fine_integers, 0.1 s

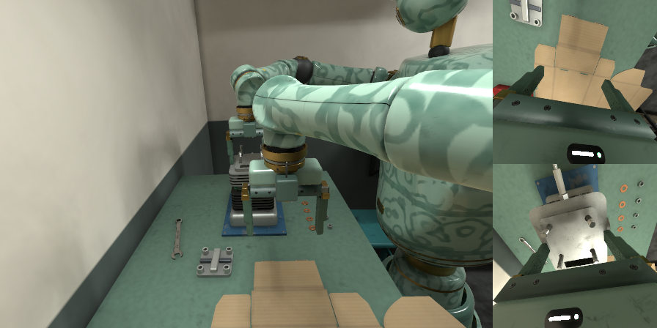R 514 -2 187, 0 0 -100, -99 -16 0, 104. L 403 297 179, 0 -1 -100, -99 -15 0, 110. Base. Camera 380 678 458, 20 -90 -38, -98 -19 -6
51418,-233,18749,-23935,20325,66,10373,40322,29695,17898,23790,-20466,91,11000,0,0,0

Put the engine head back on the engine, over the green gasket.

51393,-244,20094,-24004,20356,165,10379,42942,28504,16243,23794,-20467,81,10500,1,3,3
